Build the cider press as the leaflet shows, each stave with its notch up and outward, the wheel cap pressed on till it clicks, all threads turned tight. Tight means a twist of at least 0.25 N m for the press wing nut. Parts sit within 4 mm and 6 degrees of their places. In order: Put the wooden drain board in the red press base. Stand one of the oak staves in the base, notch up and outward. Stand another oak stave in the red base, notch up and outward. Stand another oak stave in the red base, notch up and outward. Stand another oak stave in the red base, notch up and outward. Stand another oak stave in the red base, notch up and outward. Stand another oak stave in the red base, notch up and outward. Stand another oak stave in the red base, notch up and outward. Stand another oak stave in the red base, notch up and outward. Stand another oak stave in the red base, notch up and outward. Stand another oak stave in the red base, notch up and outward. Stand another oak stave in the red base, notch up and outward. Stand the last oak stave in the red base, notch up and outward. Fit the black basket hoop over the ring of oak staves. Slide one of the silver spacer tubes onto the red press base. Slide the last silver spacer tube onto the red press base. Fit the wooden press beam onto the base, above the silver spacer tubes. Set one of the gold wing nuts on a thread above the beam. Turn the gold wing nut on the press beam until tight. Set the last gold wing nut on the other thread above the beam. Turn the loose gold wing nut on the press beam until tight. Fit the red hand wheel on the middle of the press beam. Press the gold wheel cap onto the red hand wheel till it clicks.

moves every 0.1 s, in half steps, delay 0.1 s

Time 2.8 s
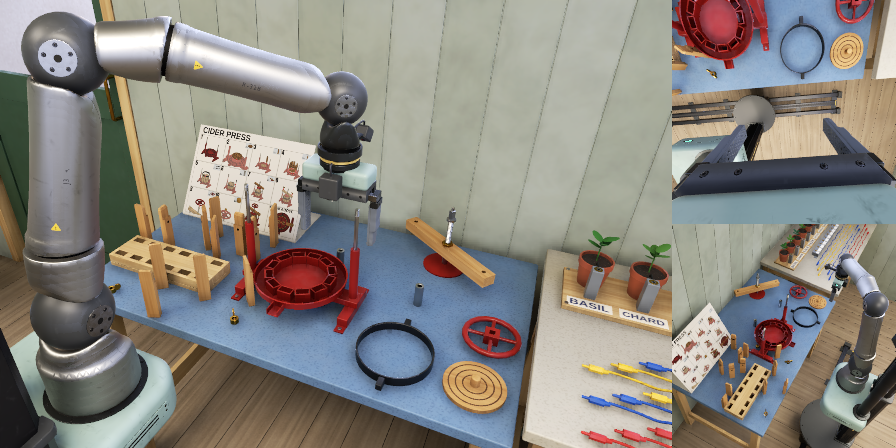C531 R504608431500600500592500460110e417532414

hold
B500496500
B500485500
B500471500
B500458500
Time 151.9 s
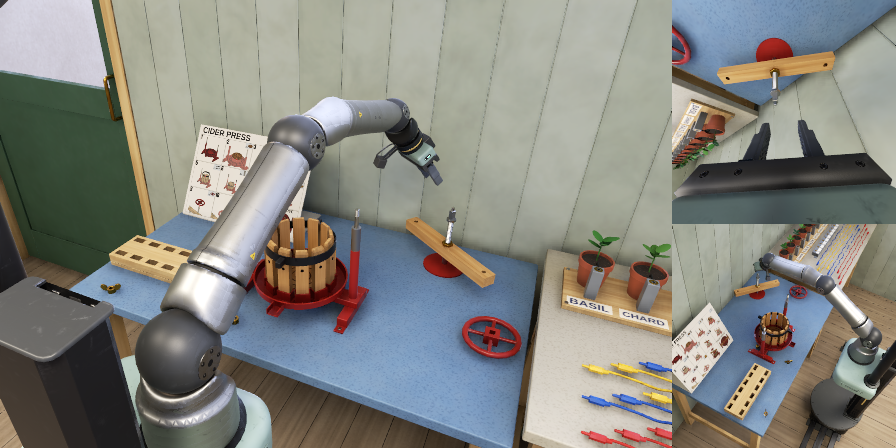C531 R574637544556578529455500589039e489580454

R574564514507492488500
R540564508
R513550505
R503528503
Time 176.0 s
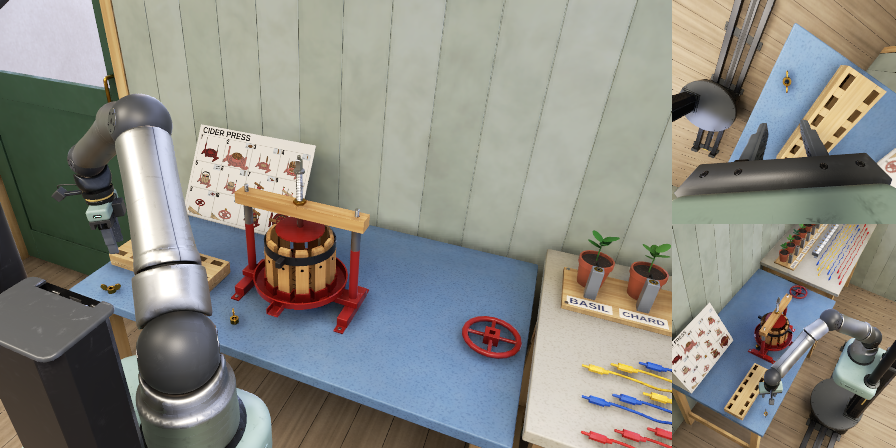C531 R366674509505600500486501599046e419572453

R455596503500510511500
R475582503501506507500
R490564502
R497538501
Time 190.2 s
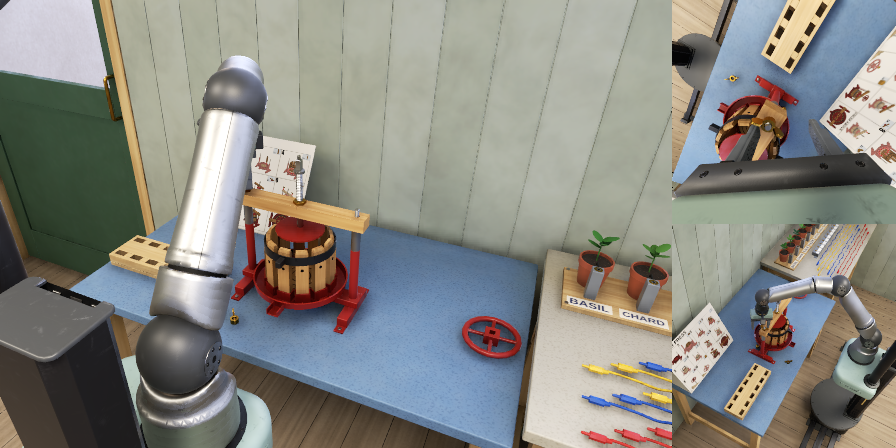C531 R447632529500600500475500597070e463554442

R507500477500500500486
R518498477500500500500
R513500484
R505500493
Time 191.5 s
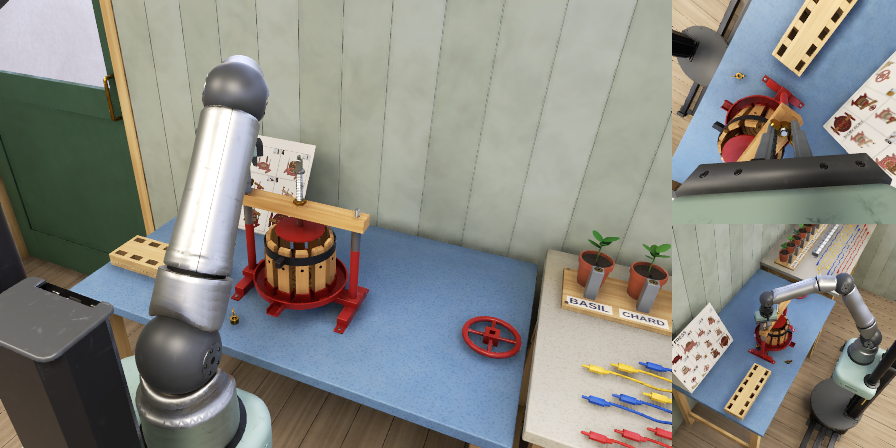C531 R450635524500600500469500595019e464551438

hold
R501500498500506500500
R501500498500542500500
R501500498500580500500
R501500498500594500500
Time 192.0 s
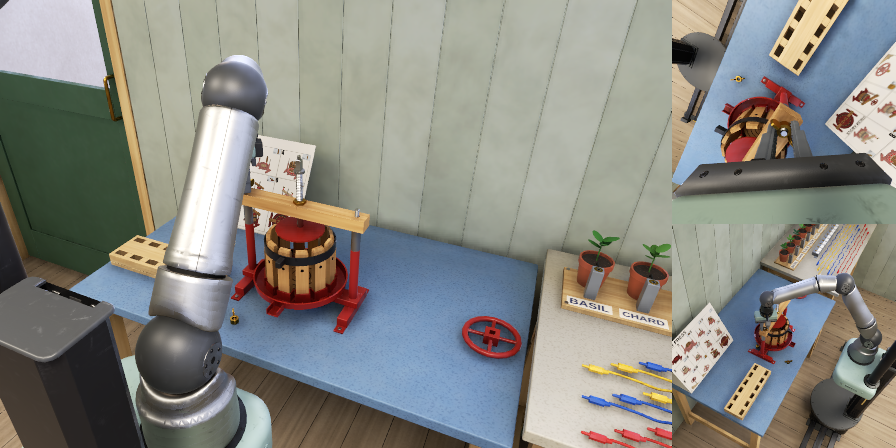C531 R450635524500600500499500600019e462551438

R501500498500598500500
R501500498500598500500
R501500498498598499500
R501500498498598499500
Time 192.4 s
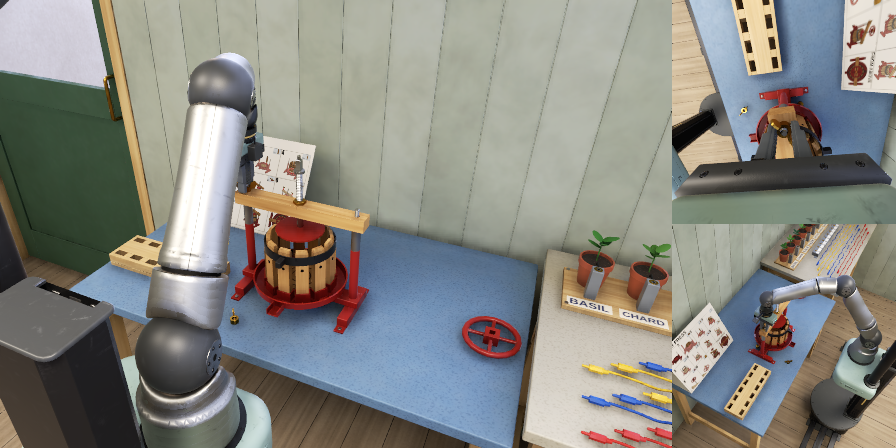C531 R450635524500600500567500574019e458550438

R501500498500598500500
R502500496500598500500
R500500496500594500500
R499500497500560500500
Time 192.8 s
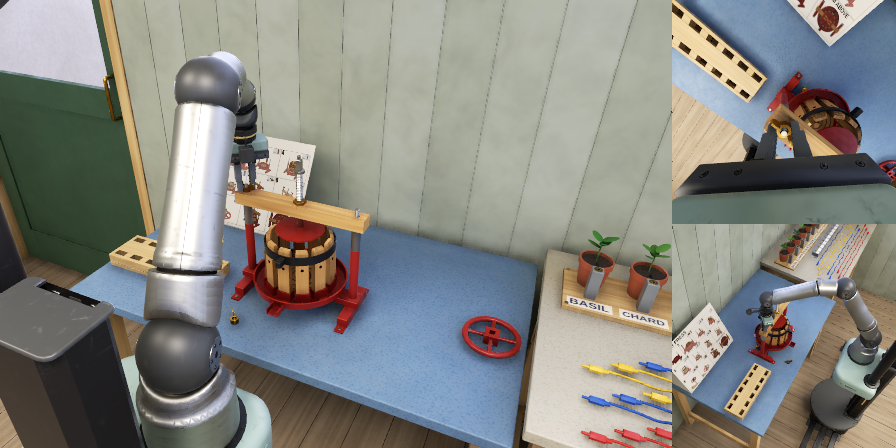C531 R450635524500600501598499521020e453549437

R499500497497524501500
hold
hold
R499500497500508500516
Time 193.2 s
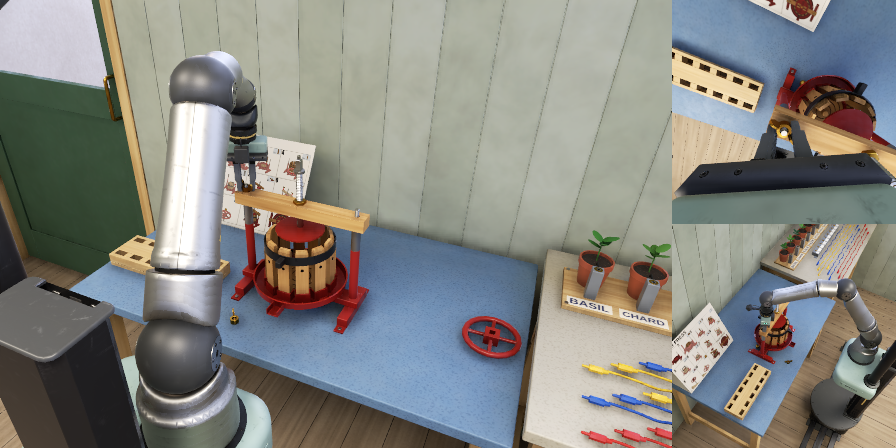C531 R450635524500600500600500506020e453549438

hold
hold
hold
R502496501
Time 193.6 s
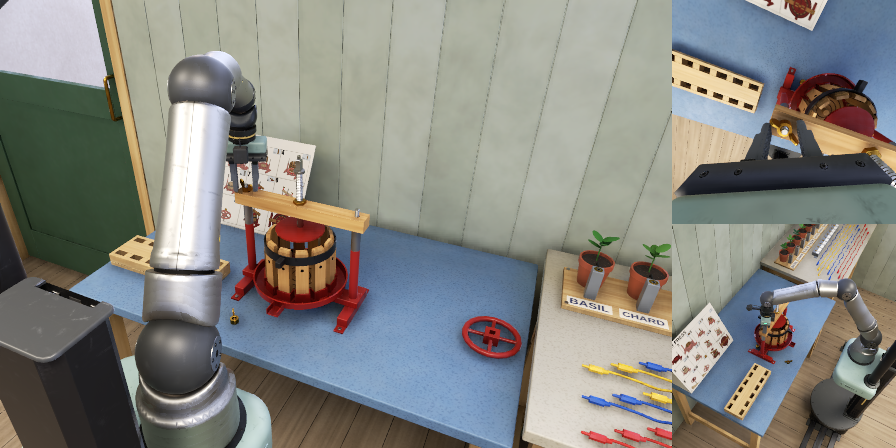C531 R450635524500600500600500503036e452549437

R500474500
R499450497500500500510
R497436486500498500500
R496438472500496500500
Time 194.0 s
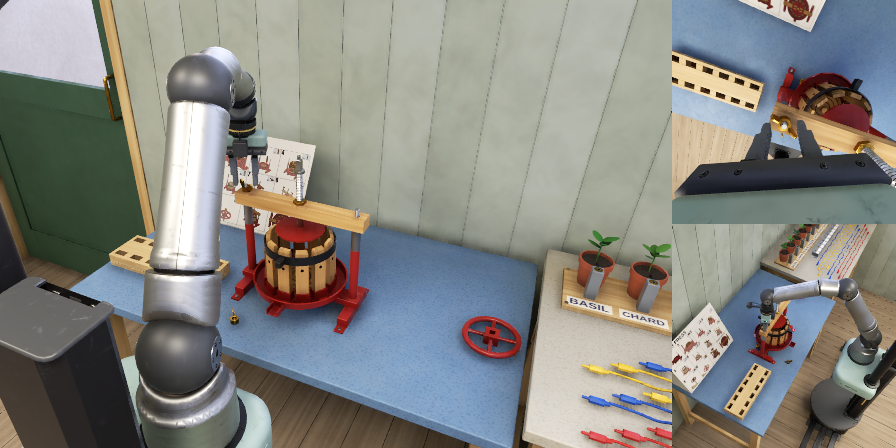C531 R449627523500600500600500503046e452547434

R493478449500492500500
R490526431499488502500
R488566426497486501500
R489590428498486499500
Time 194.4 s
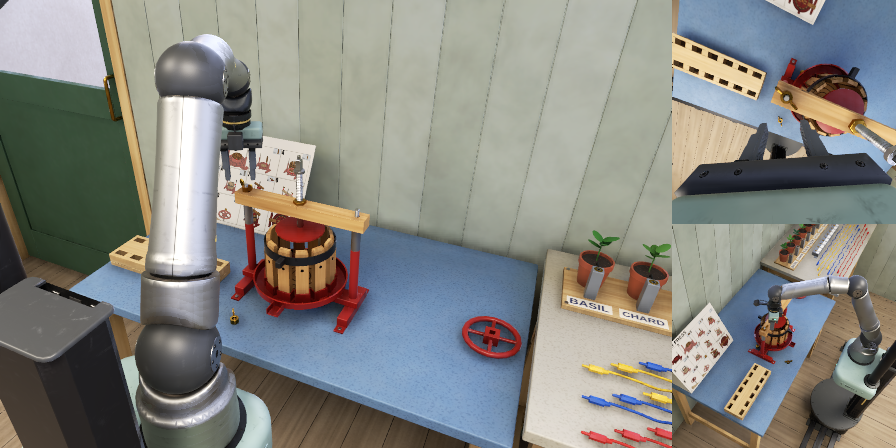C531 R448629509500600500599500511046e452541424

R490604431500488500500
R490606435500490500500
R492608442500490500500
R491612449500490500500
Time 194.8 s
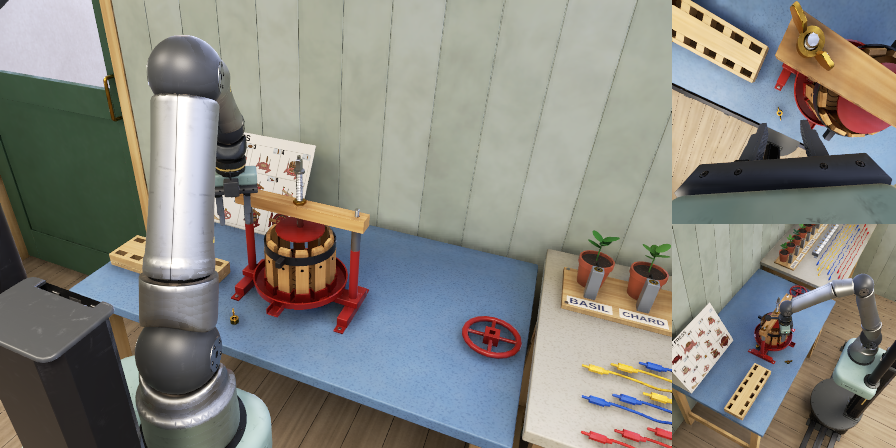C531 R446649496500600500598500519046e452540422

R494614452500492500500
R494616456500492500500
R494612463500494500500
R496606472500496500500
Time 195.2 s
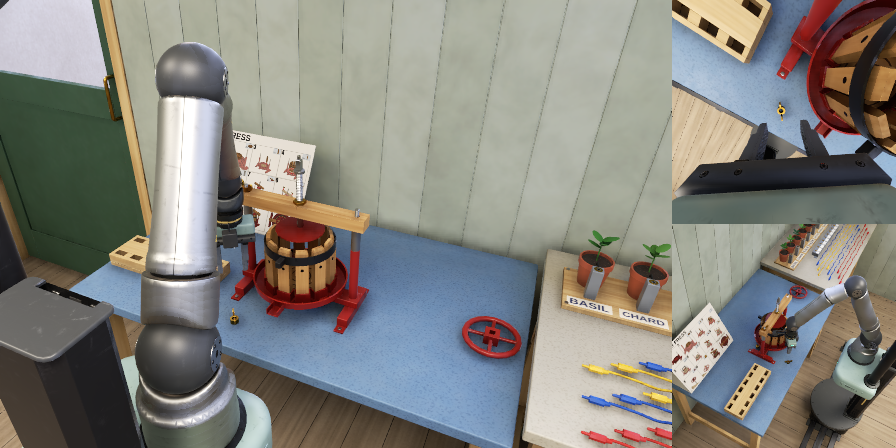C531 R445675486500600500597500525046e452546433

R498590484
R499568493
R499540497
R500518500
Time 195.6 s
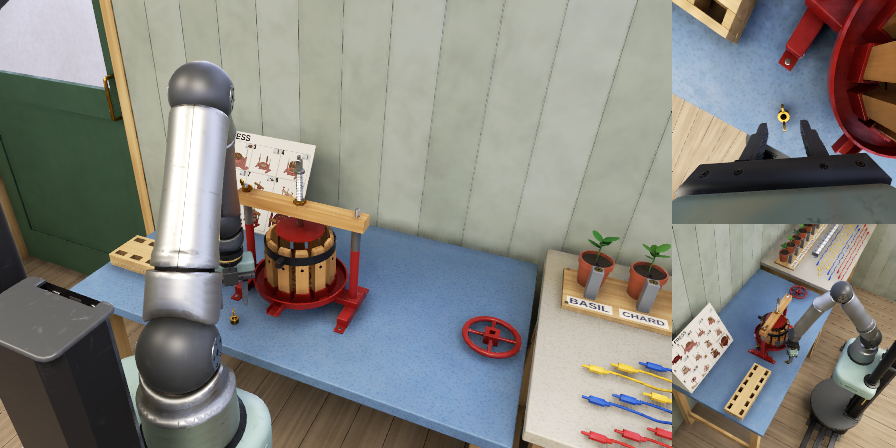C531 R444694483500600500597500526046e451554443

R500506500
hold
hold
R500522500500498500500
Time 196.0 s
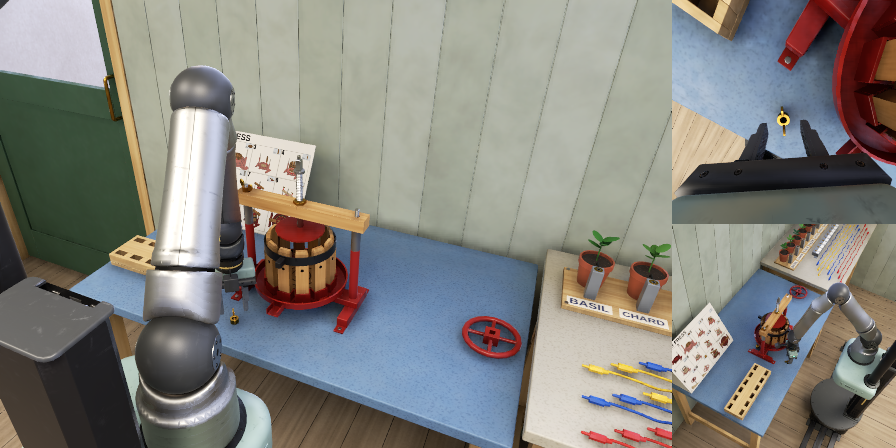C531 R444695483500600500596500526046e450555444

R500542500
R500542500
R500530500500500500460
R500516500500500500460
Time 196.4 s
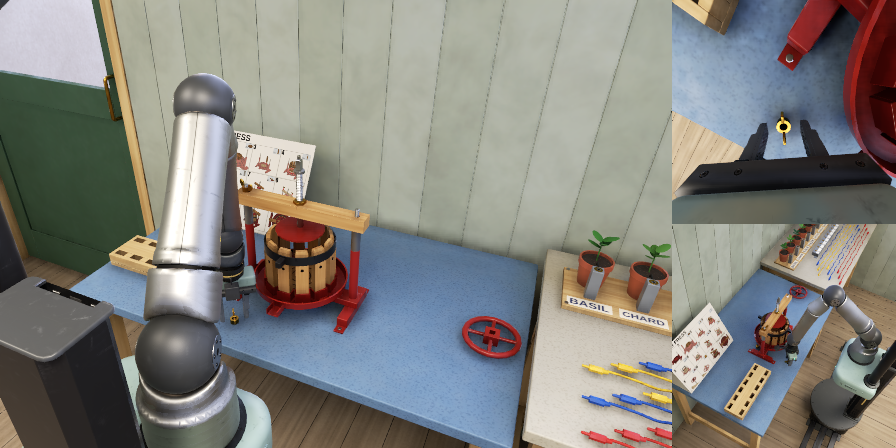C531 R444703483500600500596500527034e450560450

R500506500500500500466
hold
R500496500
R500474500
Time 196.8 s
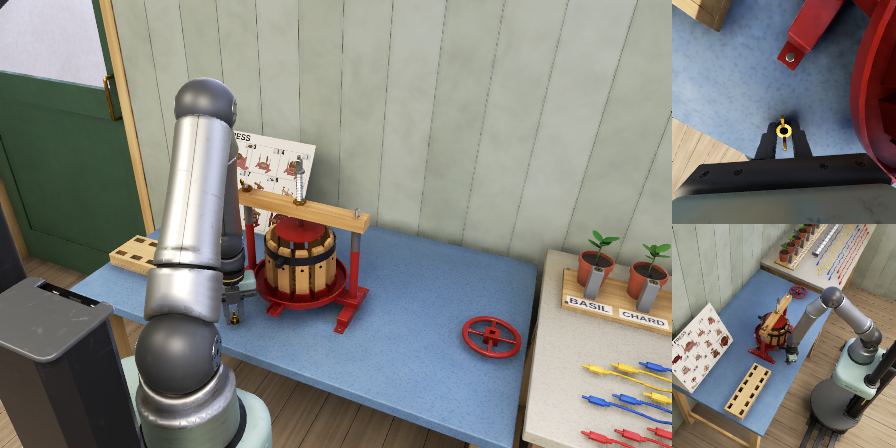C531 R444703483500600500596500527020e450560450

R502448501
R506416500
R513390501
R523380503
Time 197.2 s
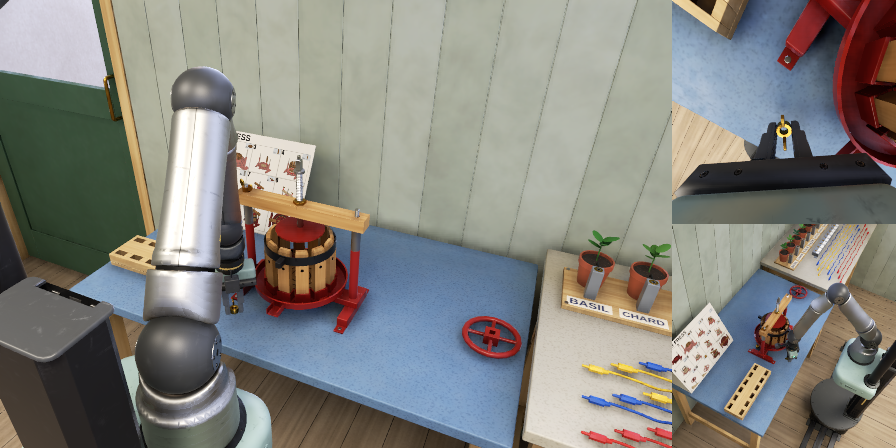C531 R445689483500600500596500527020e452549437

R533382505500498500500
R543384507
R551386508500498500500
R561392510498498499500
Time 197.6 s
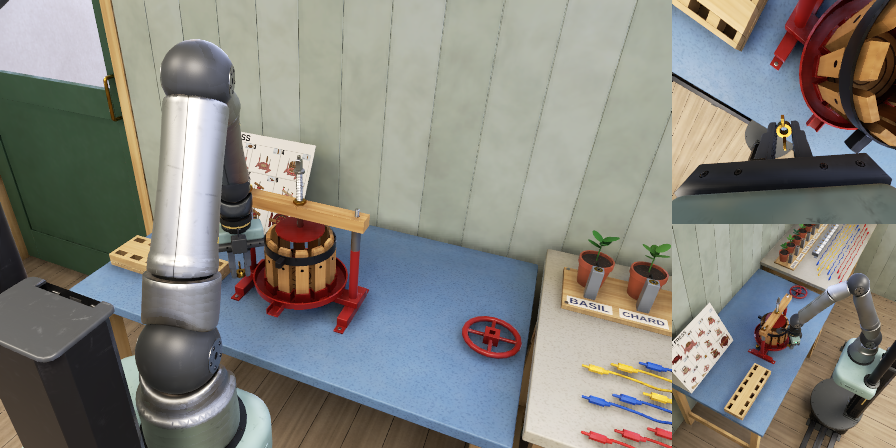C531 R455660484500600501596500528020e456538419

R568396513498496499500
R576402515
R583408515500498500500
R587414515500496500500
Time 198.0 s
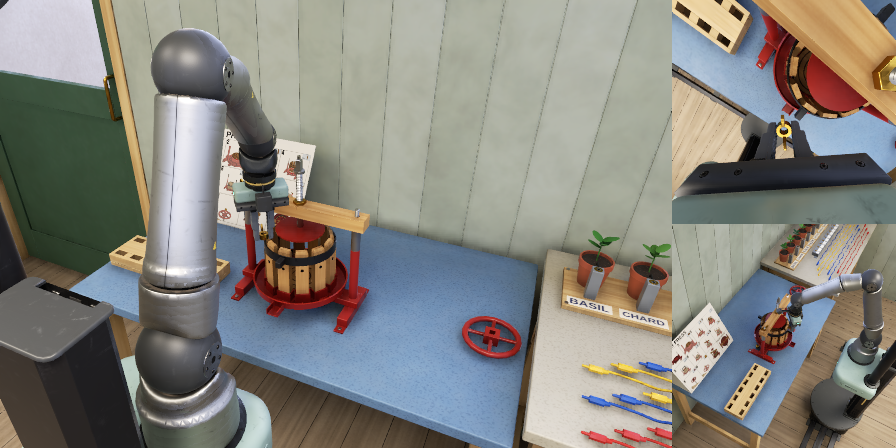C531 R471637487500600500595500530020e458535409

R593420515500496500500
R600428516500496500500
R605438518500496500500
R611452520500496500500
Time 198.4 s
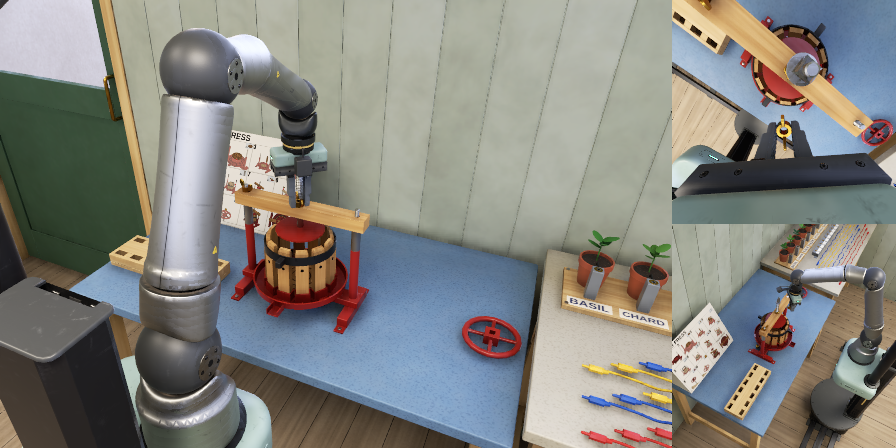C531 R490622491500600500594500533020e463536410

R613470519500496500500
R600506516501496498500
R575538512501496498500
R540552508
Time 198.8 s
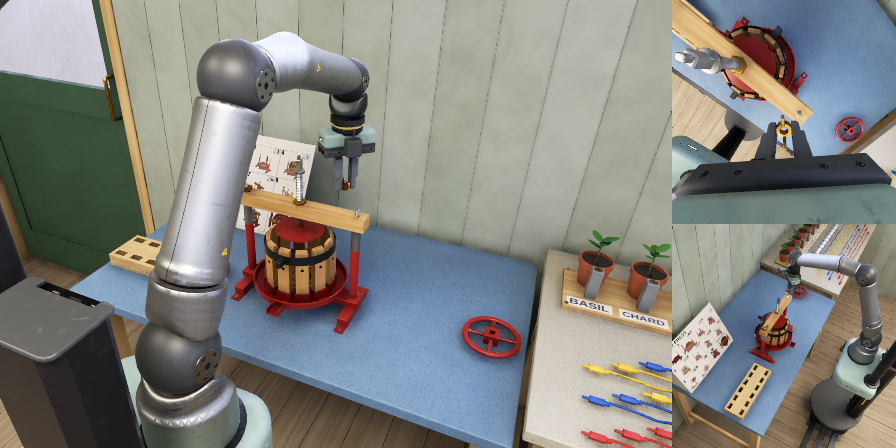C531 R513620495500600500593500536020e473541418

R514550504
R501532498
R501514498
R500504500
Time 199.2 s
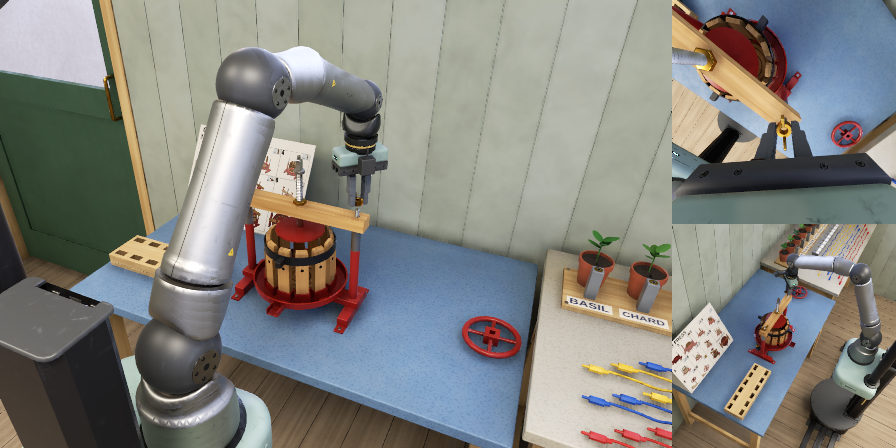C531 R516628495500600500593500537020e474543420

hold
hold
R500500500
hold
R498504499
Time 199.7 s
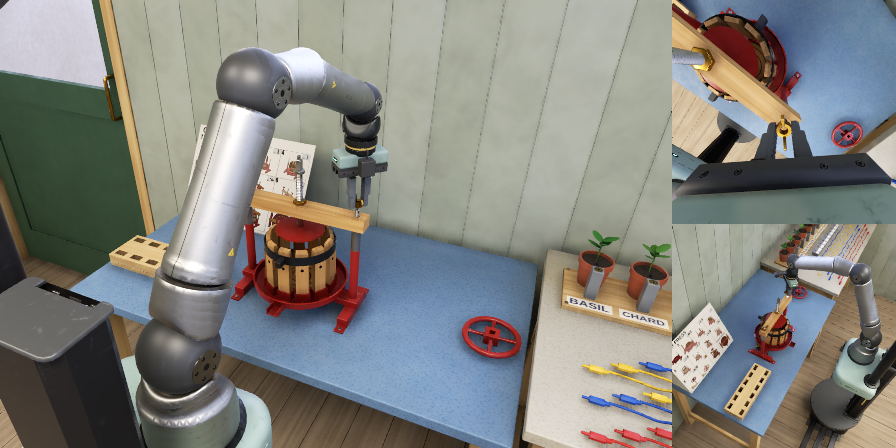C531 R516629495500600500593500537020e474543420

R497506497500498500500
R499510497
R501514498
R500520500
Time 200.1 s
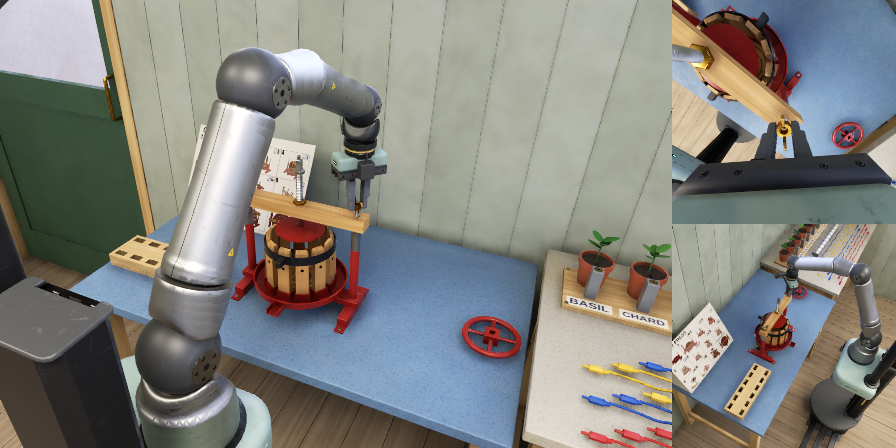C531 R516631495500600500593500538020e475543420

R500520500500506500500
R500512500500544500500
R497502501500584500500
R497502501500602500500
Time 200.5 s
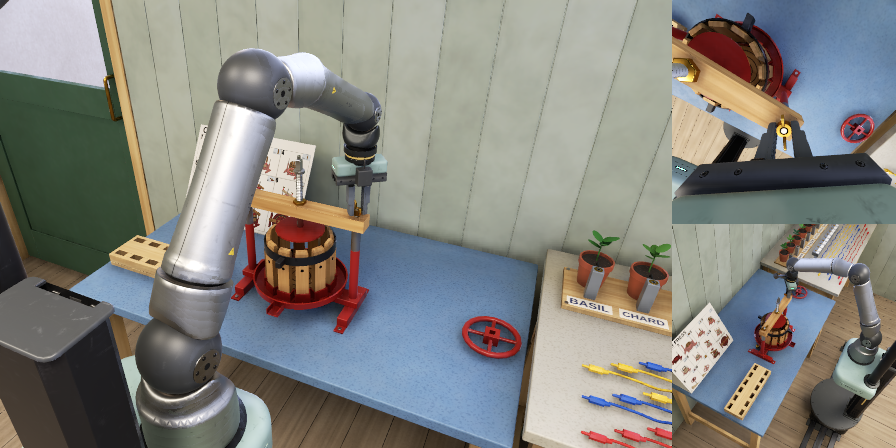C531 R516633495500600500600500496020e474543422

R497502501500604500500
R497502501500604500500
R497500501500596500500
R497498501500560500500
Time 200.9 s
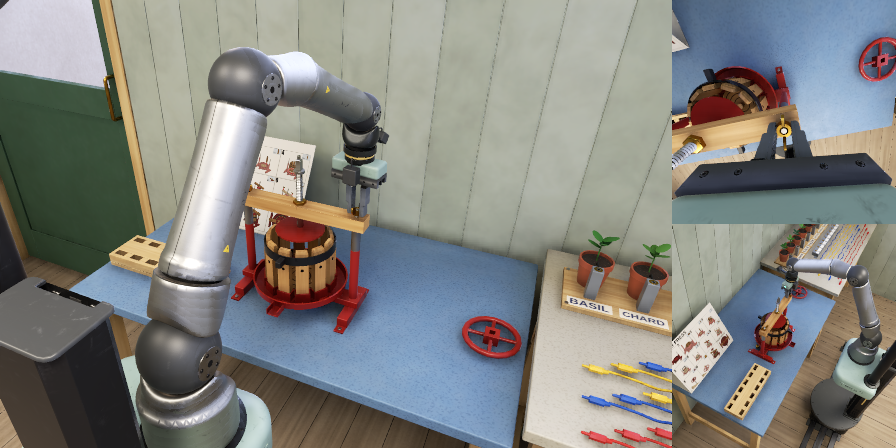C531 R516633495500600500575500434020e470543424

R497494501500522500500
hold
hold
R497494501500498500540
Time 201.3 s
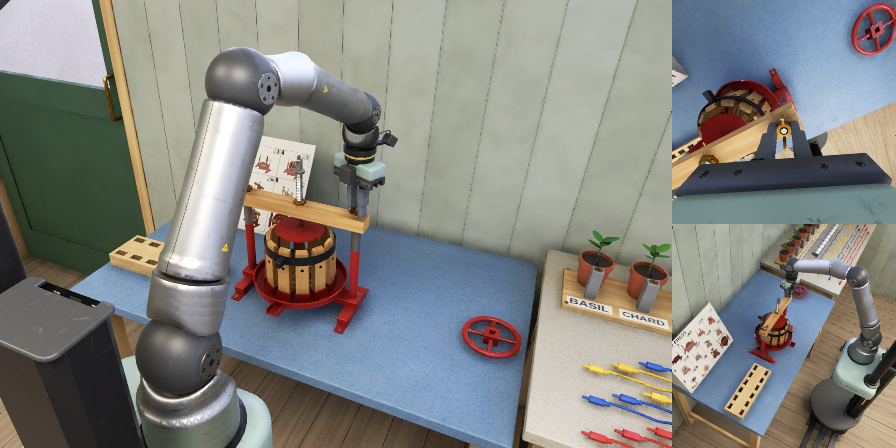C531 R516633495500600500569500427020e470543424

R497494501500498500540
R497494501500500500540
R500498500500500500517
hold
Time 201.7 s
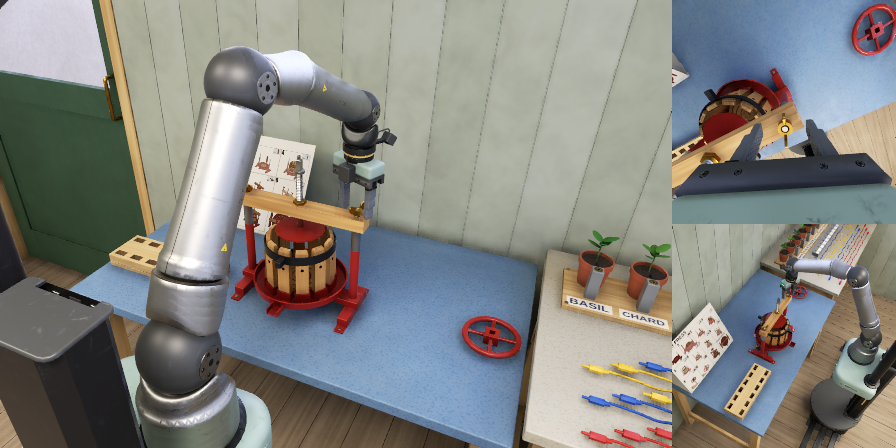C531 R516633495500600500569500427070e469543424

hold
R503500499
R518492488
R534484480
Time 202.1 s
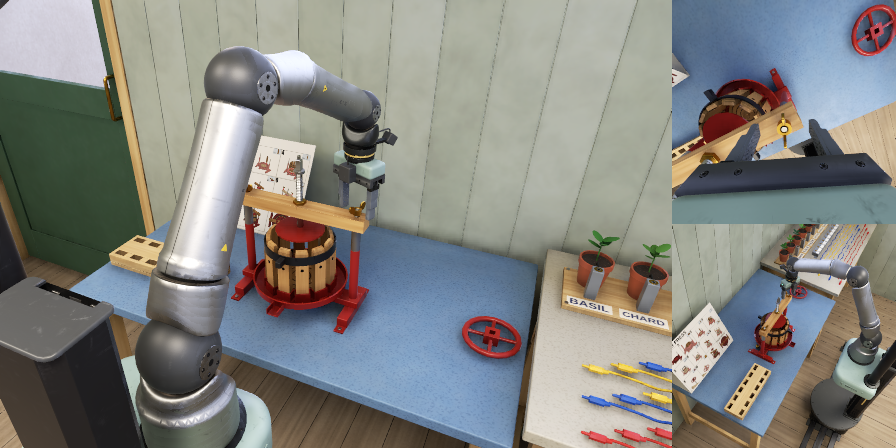C531 R517632494500600500569500428070e470543423

R543488490500494500500
R540498504500488500500
R534502501500486500500
R529500488500486500500
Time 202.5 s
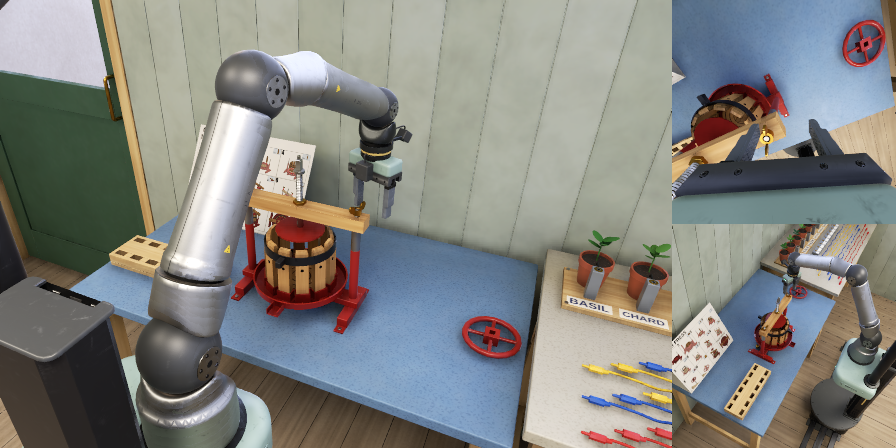C531 R526631493500600500575500434070e474545424

R521500476500486500500
R512500466498488499500
R496500464498488499500
R481500468500486500500
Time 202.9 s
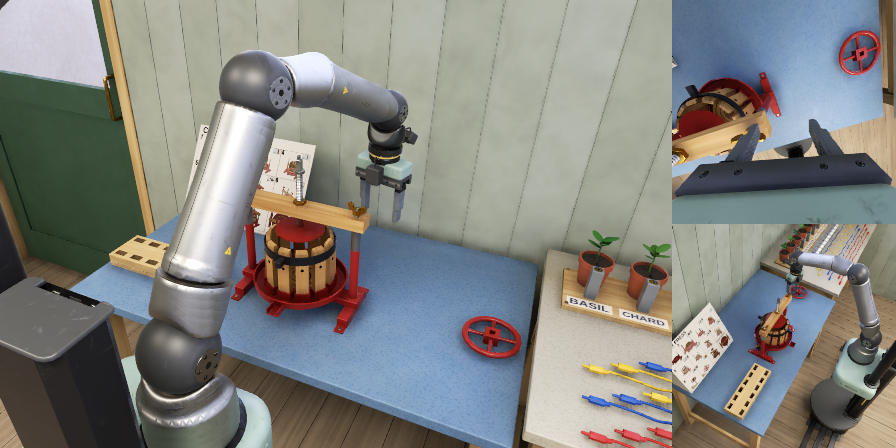C531 R528631487500600500581500441070e474543421

R472500478500486500500
R466500492500484500500
R469502511500484500500
R476500520500486500500
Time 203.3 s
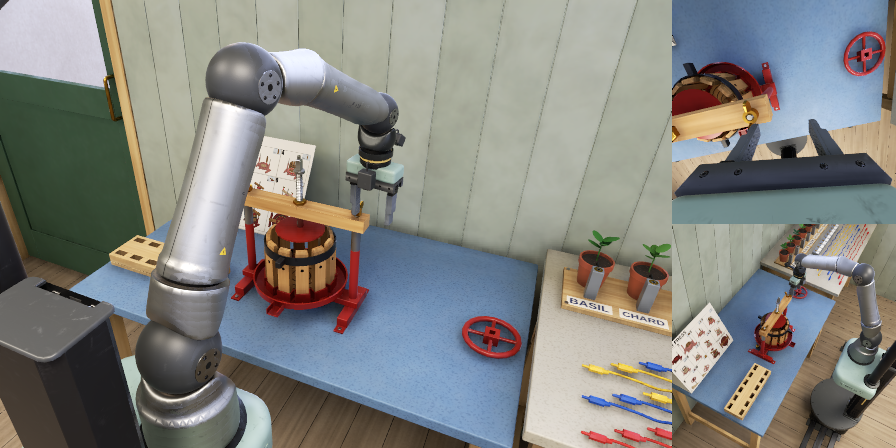C531 R522631485501600500586500450069e471540417

R484500534499486502500
R495500543499486502500
R510502543500486500500
R520502541500486500500
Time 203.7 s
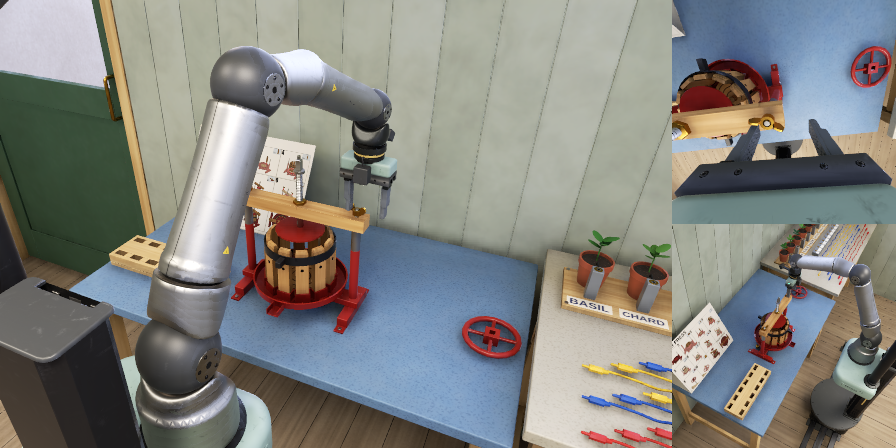C531 R521631493500600500591500459070e473543422

R531500530500486500500
R537500515502486501500
R533500499502488501500
R528500486501488498500
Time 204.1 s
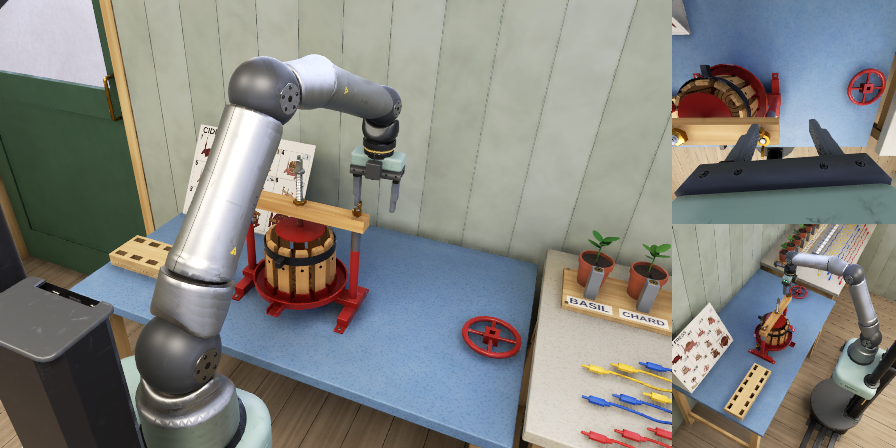C531 R528631497499600500596501471070e478547426

R518500473501488498500
R508500464500486500500
R495500465500486500500
R486500466498486499500
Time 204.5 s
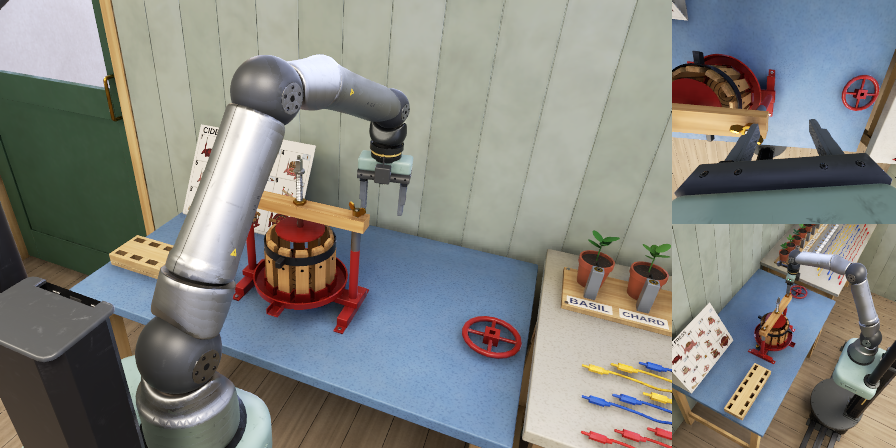C531 R529631490500600501598500480070e478545422

R472500478498484499500
R467502497500484500500
R469500513500486500500
R472500525499486502500
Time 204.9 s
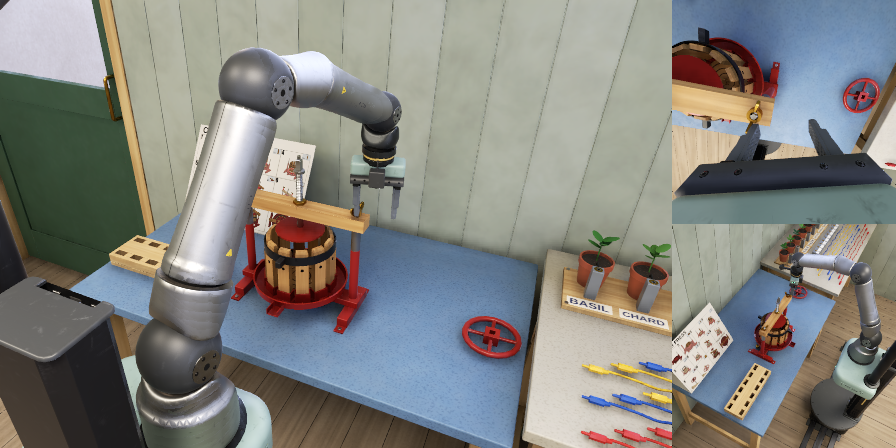C531 R523631490501600500600499491069e475542419

R481500540499486502500
R492502544499486502500
R504502547500486500500
R517502542500488500500
